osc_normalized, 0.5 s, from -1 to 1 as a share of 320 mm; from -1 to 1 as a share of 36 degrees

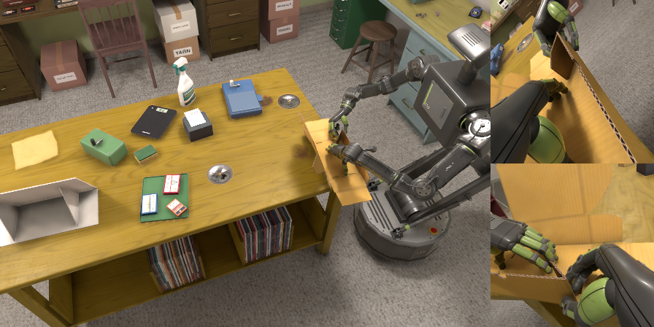R 431 -140 791, 2 79 -62, 100 -3 0, 15, tips 13 31 122, 23 63 124, 6 58 122, -10 40 64, -21 39 58. L 482 -1 768, -1 -3 -100, 0 100 -3, 96, tips 17 25 116, 21 -117 117, 2 -117 118, -13 -119 114, -28 -115 94. Base. Camera 1103 1046 2125, -11 -64 -76, -98 20 -3

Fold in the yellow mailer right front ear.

[-0.003, 0.034, -0.001, -0.001, 0.002, 0.004, 1.00, 0.001, -0.014, 0.011, 0.002, -0.008, 0.000, -0.003, -0.012, 0.000, 0.000, 0.000, -0.013, 0.000, 0.000, -0.012, 0.000, 0.000, 0.000, 0.000, 0.000, 0.000, -1.00, 0.000, 0.000, 0.000, 0.000, 0.000, 0.000, 0.003, -0.007, -0.003, 0.000, 0.000, 0.000, 0.000, 0.000, 0.000, 0.000, 0.000, 0.000]
